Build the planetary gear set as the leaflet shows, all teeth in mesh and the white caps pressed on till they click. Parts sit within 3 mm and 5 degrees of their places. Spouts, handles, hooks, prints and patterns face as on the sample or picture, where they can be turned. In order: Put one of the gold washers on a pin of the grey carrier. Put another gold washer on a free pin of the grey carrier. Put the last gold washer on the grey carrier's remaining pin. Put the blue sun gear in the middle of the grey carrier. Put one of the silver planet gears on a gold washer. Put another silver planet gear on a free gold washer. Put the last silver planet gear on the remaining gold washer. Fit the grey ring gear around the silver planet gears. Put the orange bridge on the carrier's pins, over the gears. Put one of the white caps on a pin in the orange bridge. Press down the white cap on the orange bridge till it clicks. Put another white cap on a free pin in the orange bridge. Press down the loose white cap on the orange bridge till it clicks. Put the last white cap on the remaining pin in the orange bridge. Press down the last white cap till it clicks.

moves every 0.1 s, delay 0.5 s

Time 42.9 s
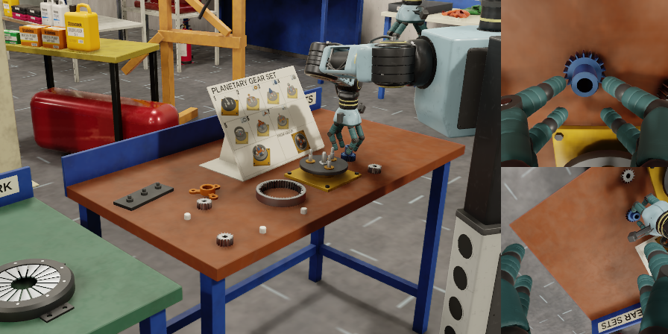C521 R625584740500600500404500472112t519434631i519566631m481566631r481434631e686541694 L580664725501600500572500431023t519519631i519480631m481480631r481520631e552580659

Lt500485494i500523490m500512495r500489495
Lr500491497
Lm500509497
Lt500485495
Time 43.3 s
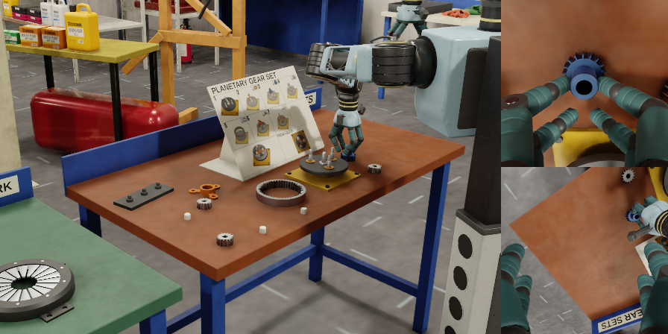C521 R625584740500600500404500472112t519434631i519566631m481566631r481434631e686541694 L580664725501600500572500431021t519518630i519481631m481492627r481508627e552580659

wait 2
L500490498
L499480496
L495467488e483479494
L490458478
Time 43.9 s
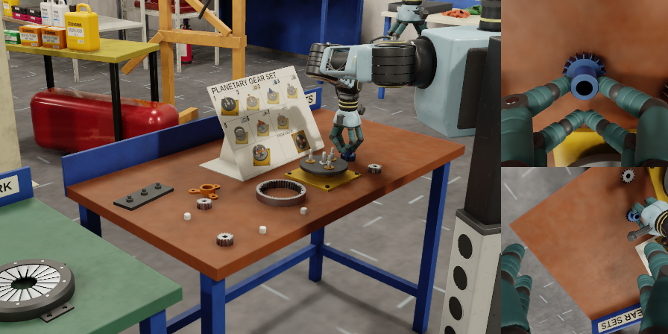C521 R625584740500600500404500472112t519434631i519566631m481566631r481434631e686541694 L580664725501600500572500431020t519518630i519482631m481494627r481506627e552580659

L484456468
L481457462
L478462458
L475467456499500500500
L472475453e468485459
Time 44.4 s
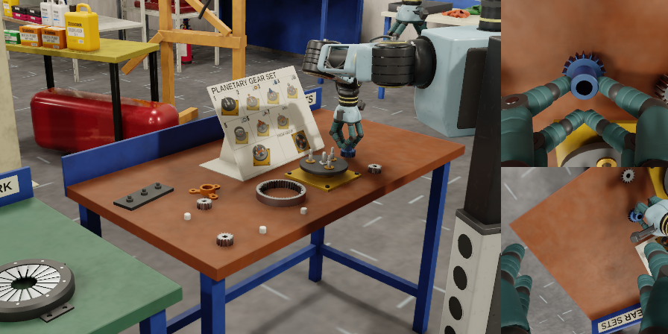C521 R625584740500600500404500472112t519434631i519566631m481566631r481434631e686540694 L579657723500600500572500431020t519518631i519482631m481494627r481506627e545573656

L470483452
L470492454
L472500458
L479507470
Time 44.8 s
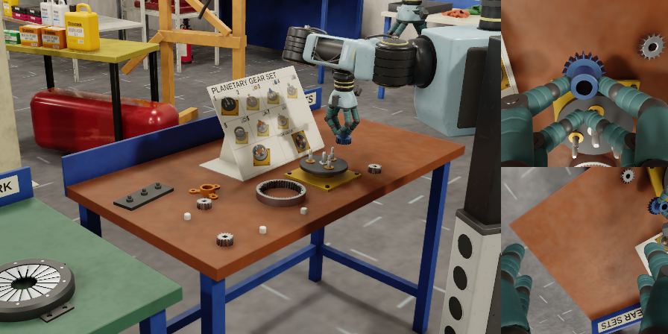C521 R625584740500600500404500472112t519434631i519566631m481566631r481434631e686541694 L571642709500600501572501431020t519518631i519482631m481494627r481506627e531565643

L488511482
L495508492
hold
hold
